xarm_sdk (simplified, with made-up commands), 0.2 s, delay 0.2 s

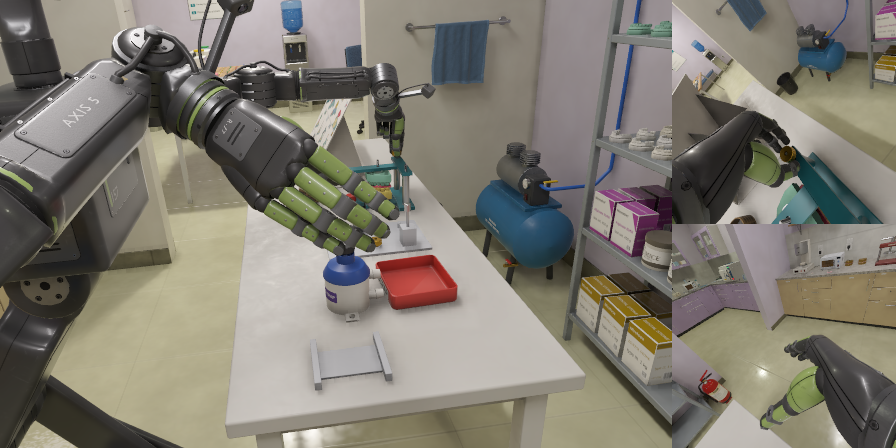R 418 -344 328, 73 18 -66, 24 -97 0, 96, tips 15 -12 123, 21 106 124, 4 106 125, -13 107 122, -28 104 102. L 654 482 122, 0 1 -100, -34 -94 -1, 27, tips 20 -26 124, 21 -69 125, 1 -65 125, -9 -42 62, -21 -41 56. Base. Camera 355 -784 497, 9 91 -41, 99 -13 -6
right.set_servo_cartesian([418.4, -344.3, 328.3, -180.0, -49.0, 14.1])
right.set_gripper_position(850)
right.move_thumb(15.0, -12.0, 123.1)
right.move_index(21.1, 105.7, 124.2)
right.move_middle(4.0, 106.4, 125.3)
right.move_ring(-12.5, 106.7, 121.6)
right.move_little(-28.1, 104.4, 102.2)
left.set_servo_cartesian([653.9, 482.3, 122.4, -179.5, 0.0, -20.1])
left.set_gripper_position(235)
left.move_thumb(19.8, -25.6, 124.5)
left.move_index(20.9, -69.3, 124.8)
left.move_middle(0.7, -64.9, 125.5)
left.move_ring(-9.5, -42.1, 62.2)
left.move_little(-21.4, -40.8, 56.2)
base.move(0.0, 0.0, 0.0)

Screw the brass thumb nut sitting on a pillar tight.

right.set_servo_cartesian([418.4, -344.3, 328.2, -179.9, -49.1, 14.0])
right.move_thumb(14.9, -12.0, 123.1)
right.move_index(21.1, 105.6, 124.2)
right.move_ring(-12.6, 106.7, 121.6)
left.set_servo_cartesian([653.8, 482.1, 122.7, -179.5, 0.0, -20.1])
left.set_gripper_position(11)
left.move_thumb(17.1, -44.4, 120.5)
left.move_index(17.6, -56.2, 122.7)
left.move_middle(3.6, -53.2, 123.0)
left.move_ring(-9.5, -42.1, 61.8)
left.move_little(-21.2, -40.8, 56.2)
base.move(0.0, -0.1, 0.0)
